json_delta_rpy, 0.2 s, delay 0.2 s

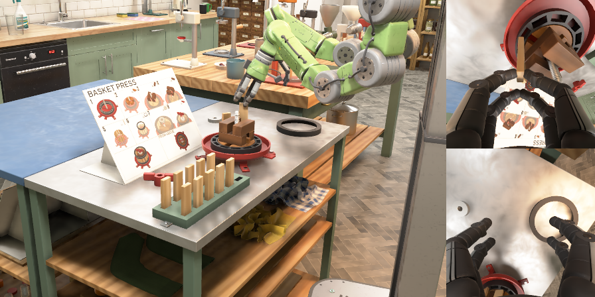R 479 -342 192, 5 -18 -98, -98 -21 -1, 89, tips 19 -52 147, 18 53 147, -18 53 147, -18 -52 147. L 521 -52 181, 41 15 -90, -32 95 1, 6, tips 18 10 146, 18 -12 146, -18 -6 145, -18 5 145. Base. Camera 87 1549 630, 28 -89 -36, -95 -30 2

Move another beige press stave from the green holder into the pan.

{"left": {"position": {"x": 0.7, "y": 0.1, "z": 0.1}, "grip": 0.00}}
